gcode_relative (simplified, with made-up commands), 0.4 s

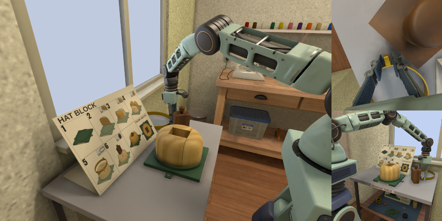R 548 -348 25, -10 0 -99, -4 100 0, 25. Base. Camera 249 442 496, 36 -83 -43, -91 -41 2

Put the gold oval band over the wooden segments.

G91 G1 X0.0 Y0.0 Z0.0 A0.0 B0.0 C0.0 S0.8
